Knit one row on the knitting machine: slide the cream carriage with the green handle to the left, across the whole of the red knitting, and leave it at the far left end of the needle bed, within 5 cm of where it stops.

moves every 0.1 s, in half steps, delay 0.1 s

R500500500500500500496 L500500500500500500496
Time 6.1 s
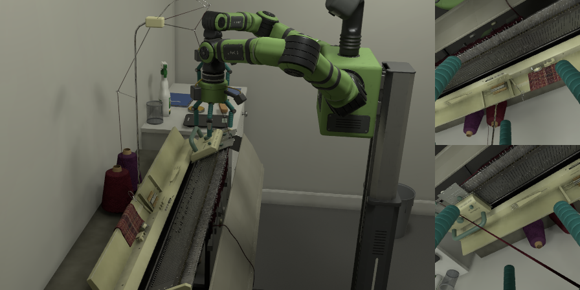C521 R498637733500600500488500401102e545591784 L499641637500600500489500401102e551575591

R500502508496506501500 L498504498499506504500
R502502521491514504489 L495508495496518509490
R503508552482528506500 L483518492492534517500
R504516585475542511492 L471528492489550524492
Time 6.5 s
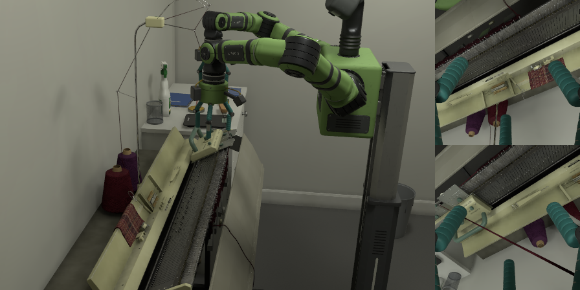C521 R498637735499600497484497401091e546591785 L498642636497600499483499401091e551575590

R502524613468552514500 L460536494486560528500
R500532625466556515493 L454538496485564532493
R495536628464558515500 L450538495485566534500
R494542623464556515497 L450538495485568534496
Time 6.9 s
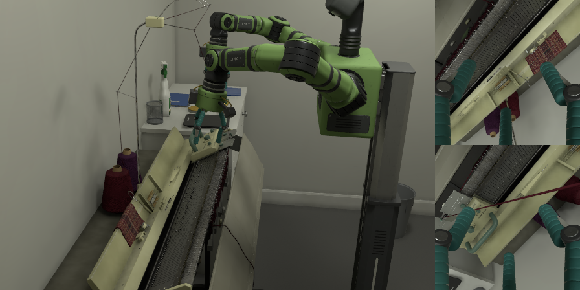C521 R498641753488598482457478412076e558598802 L492648635480598495453486413076e551578589

R491544621464556515500 L450538495485568534500
R489548620466556515500e604546557 L451538498485568534500
R484552621466558515500e593536542 L451536500485566534500
R482554621466558515500 L451538502485566534500
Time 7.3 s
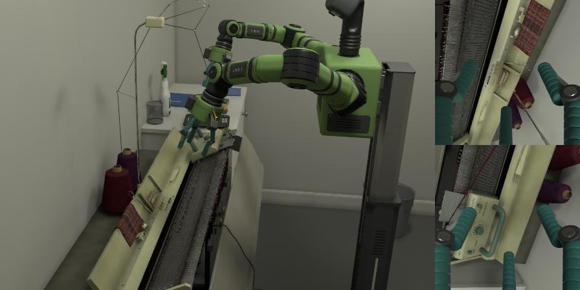C521 R497649773471590469435457437072e576607814 L483654635460592499427468439072e551582586

R479558618466558515500 L451536502485566534500
R477560616466558515500 L451536502487568534500
R475562609466558515500 L454536503485568534500
R473560597466558515500 L458534503485566534500
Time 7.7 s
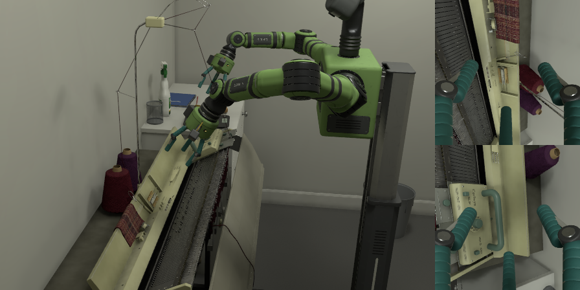C521 R493658793452580464424442471072e589613819 L475660635445583510418449473072e551588582

R474550574468552514500 L466526505487560530500
R477538550475542511500 L477518503491550525500
R484524525484528509500 L485510501494534517500
R492512510491516504500 L494506501496518509500
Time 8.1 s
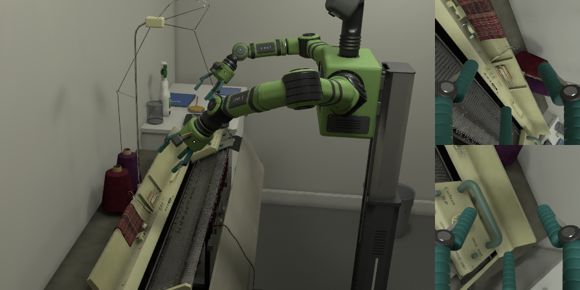C521 R489666805437570467425434504072e595616820 L470664636438574524424435505072e552593580

hold
hold
hold
R500502500 L500500500
R500508498 L500508500e498516498
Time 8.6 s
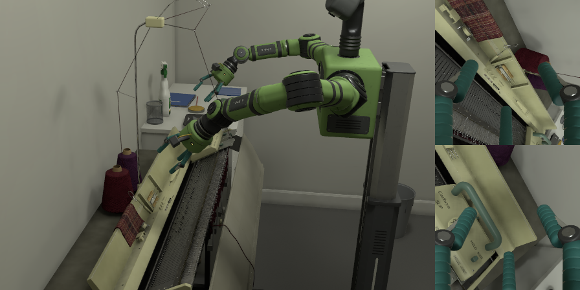C521 R489667806434568468426433509072e595617820 L469665636437573527426433509072e553594579

R500522498e500518500 L500522500e501530494
R500540498e500534500 L500540500e501544496
R498556500e500550500 L500556498e500554498
R498566502e498558500 L500566500e498560500
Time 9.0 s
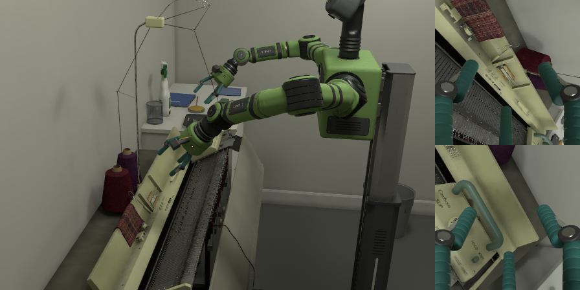C521 R489670805434569468426433509072e595619820 L469668637437573527426433509072e553598579

R500564502e500558500 L500564500e498558500
R500558500e500554500 L500558500e498554500
R500548500e502548500 L500548500e500550500
R502548500e502550500 L500548500e502550500
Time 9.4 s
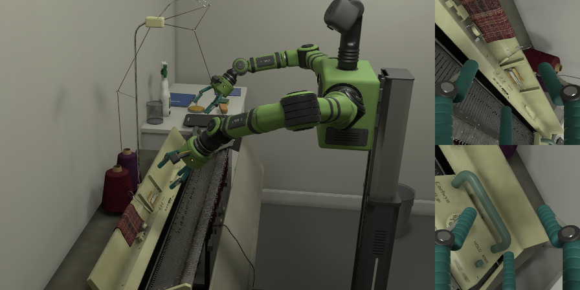C521 R489681806434568468426433509072e595629820 L469678636437573527426433509072e552607579

R500552500e502554500 L500554500e500554500
R500554500e502554500 L500554500e500554500
R500554500e500552500 L500554500e500552500
R500552500e500552500 L500550500e500552500
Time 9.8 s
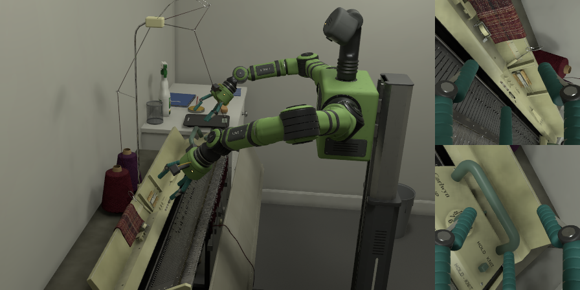C521 R489690805434569468426433509072e595638820 L469687636437573527426433509072e552616579

R500546500e502550500 L500546500e502550500
R500536500e502548500 L500536500e504544499
hold
hold
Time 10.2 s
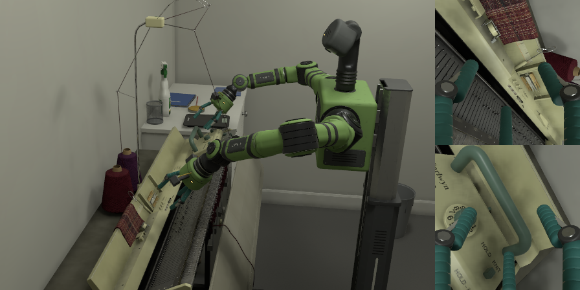C521 R489698805434569468426433509072e595646820 L469695636437573527426433509072e552625579

hold
hold
hold
L500502500
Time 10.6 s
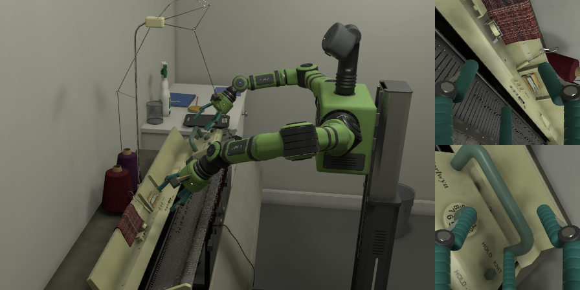C521 R489698806434568468426433509072e595648820 L469696636437573527426433509072e553626578

hold
R493508494
R481520486
R464536478
R451548473
